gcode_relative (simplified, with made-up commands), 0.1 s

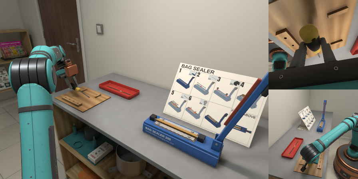R 739 431 79, -4 -46 -89, 94 -31 12, 33. Base. Camera -42 -281 518, 85 32 -42, 36 -93 2

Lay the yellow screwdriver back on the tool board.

G91 G1 X0.3 Y-1.1 Z-3.5 A-1.1 B1.7 C0.4 S0.0
